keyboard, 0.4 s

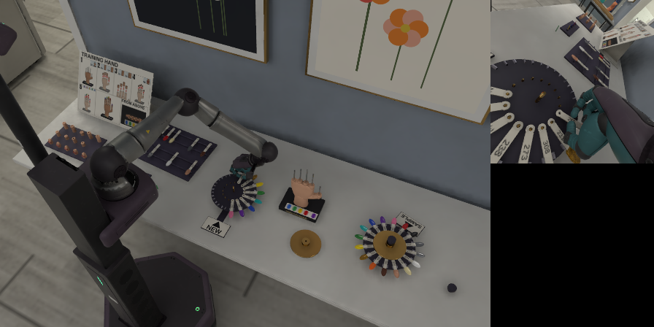R -75 1453 1106, 1 100 2, -89 0 45, 1, tips 18 35 106, 19 57 108, 7 45 63, -11 43 56, -22 42 51. Base. Camera 1501, -3 78 63, 100 4 0

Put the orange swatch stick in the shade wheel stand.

> f7 k1 j1 x1
